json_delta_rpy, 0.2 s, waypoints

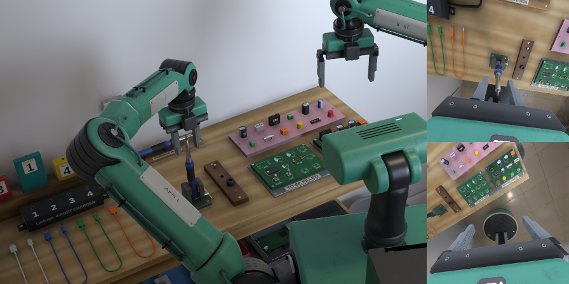R 575 -62 334, 0 0 -100, 0 -100 0, 110. L 571 338 193, -3 -1 -100, 36 -93 0, 42. Base. Camera -838 337 1283, 79 -4 -61, -11 -99 -8

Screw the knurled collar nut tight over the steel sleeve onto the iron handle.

{"right": {"position": {"x": 0.0, "y": -0.1, "z": -0.4}, "rotation": {"roll": 0.1, "pitch": -0.1, "yaw": 0.0}}, "left": {"position": {"x": 1.2, "y": -2.5, "z": 50.3}, "rotation": {"roll": 0.1, "pitch": 0.0, "yaw": 0.0}}, "base": {"forward": 0.4, "left": 0.1, "turn_left": 0.0}}
